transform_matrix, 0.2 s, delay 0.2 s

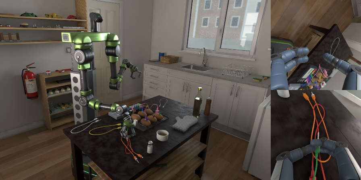R 531 -332 768, 28 -70 -66, -71 -61 35, 0, tips 0 -7 126, 12 -3 126, -12 13 131. L 215 562 985, 41 2 -91, 88 25 40, 35, tips 0 26 129, 12 -25 130, -12 -25 130. Base. Camera 1040 -1378 1549, -38 87 -32, 91 41 2
right matrix: 0.646 -0.712 0.276 0.531 -0.370 -0.609 -0.702 -0.332 0.668 0.351 -0.657 0.768; gripper: 0.000; thumb: 0.000 -0.007 0.126; index: 0.012 -0.003 0.126; middle: -0.012 0.013 0.131
left matrix: -0.239 0.880 0.409 0.215 0.967 0.252 0.022 0.562 -0.084 0.401 -0.912 0.985; gripper: 0.035; thumb: 0.000 0.026 0.129; index: 0.012 -0.025 0.130; middle: -0.012 -0.025 0.130
base: 0.000 0.000 0.000

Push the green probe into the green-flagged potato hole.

right matrix: 0.646 -0.712 0.277 0.532 -0.370 -0.609 -0.702 -0.331 0.668 0.351 -0.656 0.768; thumb: 0.000 0.010 0.112; index: 0.012 -0.012 0.120; middle: -0.012 -0.006 0.120
left thumb: 0.000 0.026 0.130; middle: -0.012 -0.026 0.130
